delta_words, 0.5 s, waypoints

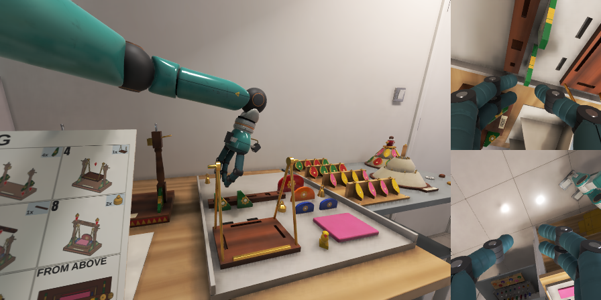R 466 -43 -207, 0 100 2, -100 0 9, 29, tips 0 -24 145, 12 23 146, -12 23 147. L -2 170 413, -34 93 -10, 44 6 -90, 20, tips 0 19 145, 12 -18 147, -12 -18 146. Base. Head 46 11. Camera 284, 0 20 98, 100 0 0

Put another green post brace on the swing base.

R right 0 open 1t500500500i500500500m500500500 L right 5 near 1 tipnear 4 cw 13 open 1t500500500i500500500m500500500 B500500500 E499500
